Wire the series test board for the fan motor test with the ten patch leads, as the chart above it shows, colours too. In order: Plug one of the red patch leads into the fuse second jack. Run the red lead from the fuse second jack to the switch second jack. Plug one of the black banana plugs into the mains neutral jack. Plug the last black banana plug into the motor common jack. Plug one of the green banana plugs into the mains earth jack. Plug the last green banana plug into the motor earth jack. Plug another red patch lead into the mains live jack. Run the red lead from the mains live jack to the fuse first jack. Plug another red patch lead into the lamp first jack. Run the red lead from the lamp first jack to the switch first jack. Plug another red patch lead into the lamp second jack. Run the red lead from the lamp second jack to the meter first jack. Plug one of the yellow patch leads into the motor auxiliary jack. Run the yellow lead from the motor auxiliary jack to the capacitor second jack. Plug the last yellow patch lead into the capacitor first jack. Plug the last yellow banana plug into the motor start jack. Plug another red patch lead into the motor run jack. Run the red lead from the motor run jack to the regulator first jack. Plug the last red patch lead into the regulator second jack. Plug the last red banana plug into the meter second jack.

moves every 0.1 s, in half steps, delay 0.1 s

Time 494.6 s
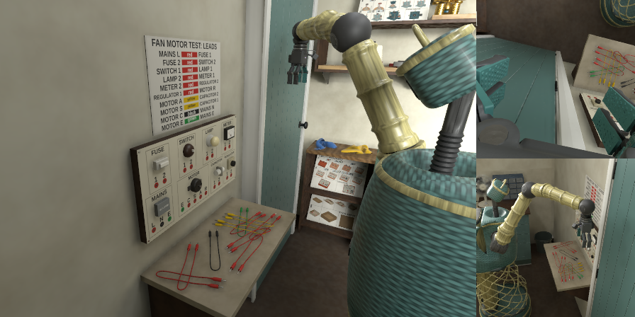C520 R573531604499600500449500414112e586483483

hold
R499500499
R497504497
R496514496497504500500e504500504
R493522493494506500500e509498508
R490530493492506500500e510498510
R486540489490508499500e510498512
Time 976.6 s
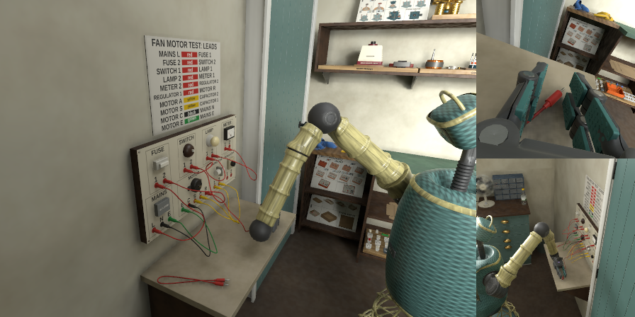C520 R544674531533530590594500466033e581554508

hold
R500506500499500501467
hold
hold
hold
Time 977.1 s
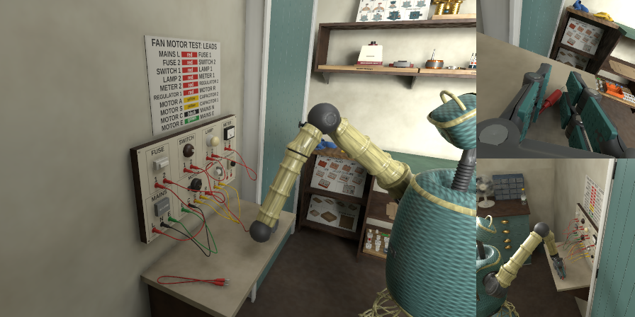C520 R545674531533530590594500466013e581554508

hold
hold
hold
hold
hold
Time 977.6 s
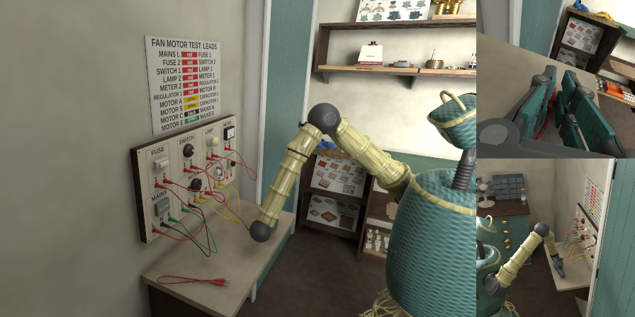C520 R544674531533530590594500466010e581554508

R499476504e514482508
R502444507499494501500e536456512
R506414514499472504500e571420509
R509402520499446507500e601396507
R508410521499426510500e621390518
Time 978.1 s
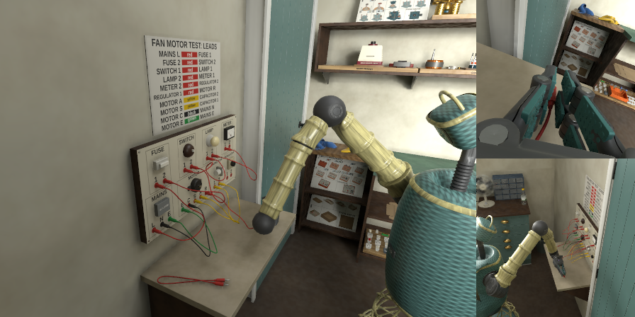C520 R544666532528531591595501470010e589545510

R504428523497416509500e624400534
R491446524497418509500e613422552
R481454523496424510500e605436549
R471462525495432509500e591454558
R457466528496438507500e572472587
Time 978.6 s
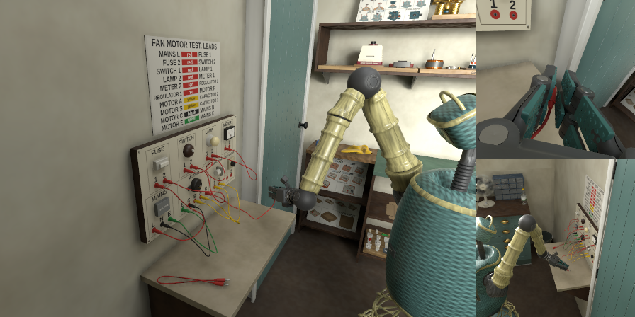C520 R543645539455532583589511544010e620521519

R444472533496440510500e556492619
R430478536495444509500e545508633
R413478539494452503500e535522635
R399482545494466500500e515530610
R395492550496480499500e489532570
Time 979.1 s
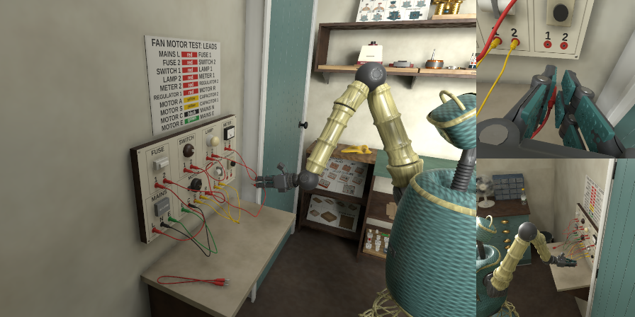C520 R527637548418531548555518582010e635519548

R405496545499490499500e474528539
R429496535e472522521
R455498524
R481500512
R494500503
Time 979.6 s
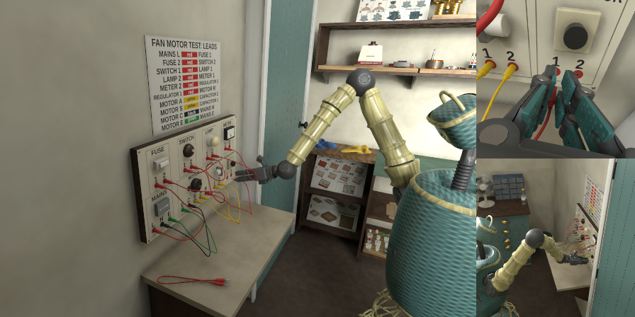C520 R505636558414533539547519586010e630525558

hold
hold
hold
R489500503501500501500
R479500508502500504500
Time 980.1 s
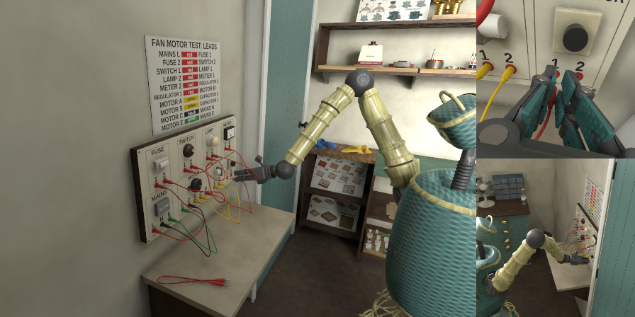C520 R505636559414532539547519586010e630526558

R479502508
R485500508
R489498506
R490498505
R493500502
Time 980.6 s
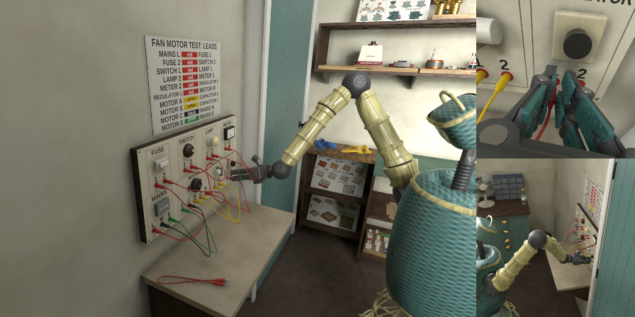C520 R500636561414531540547520586010e627528559

hold
hold
R494500500504500507500
R493500502509502517500
R493500502511504521500
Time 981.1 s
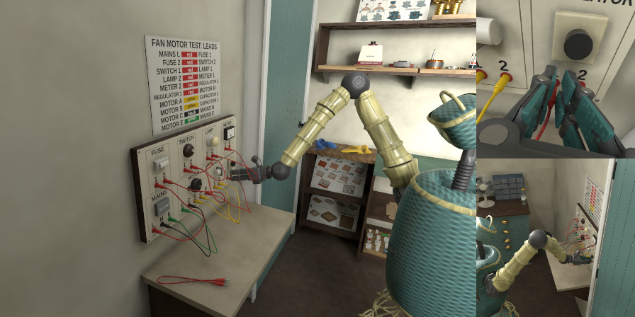C520 R500636561413529540547519586010e625528559

R494500500509504520500
R493498502506502511500
R489498503
R485498508
R479498511
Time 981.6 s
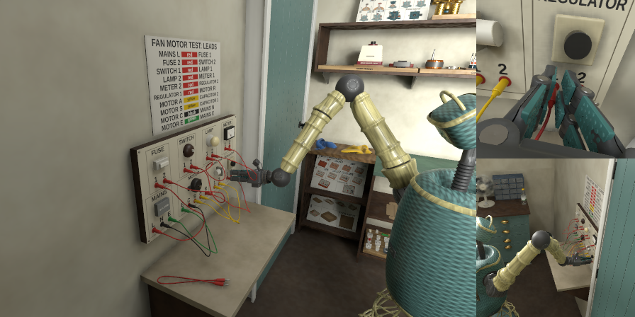C520 R499636561412517544547519586010e620531559

R476500511
R476500511
R478500509
R475500512
R475500512
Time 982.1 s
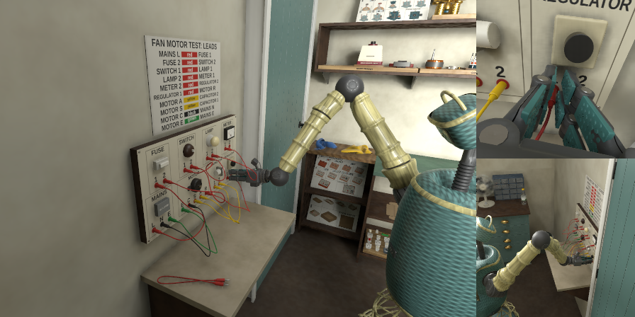C520 R498636562412518544547519586010e620532559

R479500511
R486500506
R492500503503500506513
R492500503502500504500
hold
